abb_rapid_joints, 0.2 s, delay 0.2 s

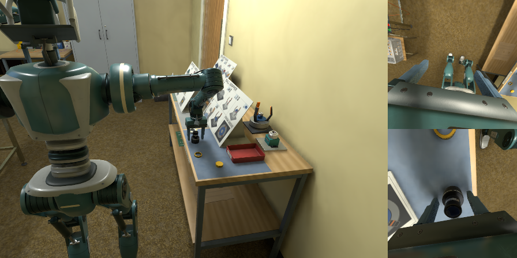R joints 41 100 -80 104 -92 51 3, 264 -537 27, 0 0 -100, -5 100 0, 67. L joints 138 40 -108 104 -52 97 -120, 382 167 420, 0 0 -100, 0 -100 0, 110. Torso joints 424. Base. Camera -766 -310 684, 85 -18 -50, -19 -98 3
T_ROB_R: MoveAbsJ [41.4,99.6,-80.4,103.6,-92.1,51.0,2.7], vmax, fine, tool0;
T_ROB_R: g_MoveTo 67.3;
T_ROB_L: MoveAbsJ [138.4,40.4,-107.7,103.8,-51.8,96.7,-120.0], vmax, fine, tool0;
T_ROB_L: g_MoveTo 110.0;
Set_torso [423.9];
Set_base [0.0,0.0,0.0];

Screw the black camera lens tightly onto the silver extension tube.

T_ROB_R: g_MoveTo 58.9;
